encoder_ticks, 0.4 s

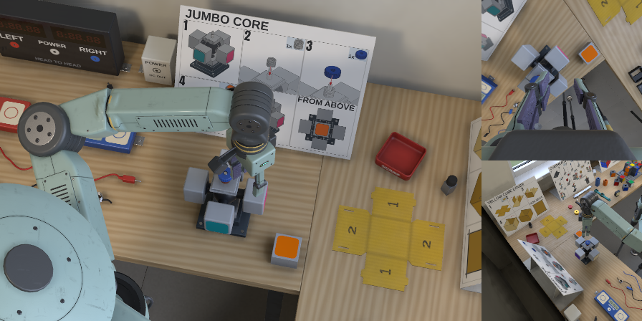R joints -58 107 66 116 64 103 138, 612 -32 965, 0 -1 -100, -39 -92 0, 44. Torso joints 579. Base. Camera 6 -380 2278, 42 25 -87, 54 -84 1
1392,3262,2799,3368,2776,3214,3617,44,579,0,0,2048

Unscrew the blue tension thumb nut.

1304,3236,2823,3376,2807,3207,3849,44,580,0,0,2048
